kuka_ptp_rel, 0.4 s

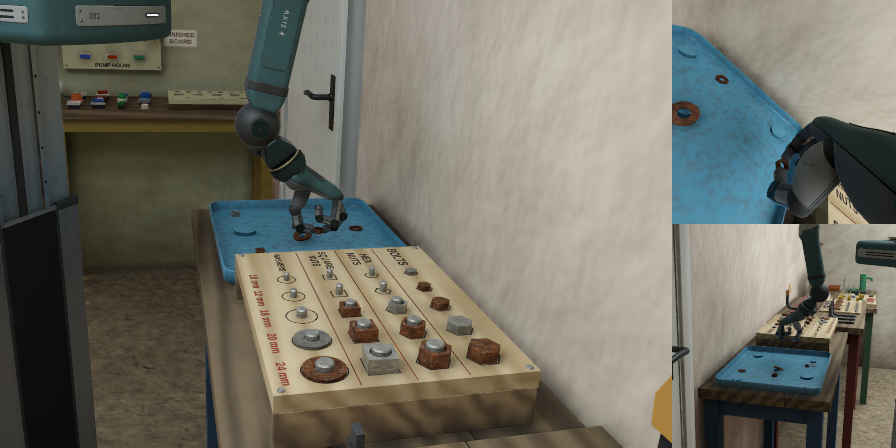R joints -35 77 116 -49 2, 391 253 70, -1 2 -100, 83 55 1, 5, tips 18 32 106, 18 60 108, 7 45 65. Torso joints 906. Base. Camera 817 -826 486, -32 89 -32, 93 36 5

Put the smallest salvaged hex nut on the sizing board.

PTP_REL {A1 11.63, A2 -4.22, A3 0.00, A4 3.89, A5 1.14}
GRIP(1.6)
